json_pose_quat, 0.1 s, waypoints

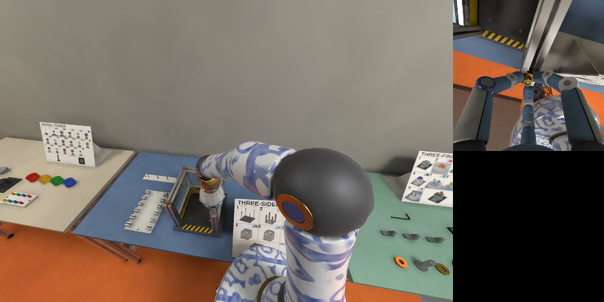R 314 266 257, -1 -1 -100, -18 -98 1, 18, tips 0 -18 146, 14 8 146, -15 8 147. Base. Camera 22 164 852, 73 12 -67, 16 -99 0
{"arm": {"position": [0.314, 0.266, 0.257], "rotation": [0.004, 0.996, -0.091, -0.004], "gripper": 0.018, "thumb": [0.000, -0.018, 0.146], "index": [0.014, 0.008, 0.146], "middle": [-0.015, 0.008, 0.147]}, "base": [0.000, 0.000, 0.000]}

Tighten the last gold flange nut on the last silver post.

{"arm": {"position": [0.314, 0.267, 0.260], "rotation": [0.005, 0.986, 0.167, -0.003], "gripper": 0.019, "index": [0.015, 0.009, 0.146], "middle": [-0.016, 0.008, 0.147]}}
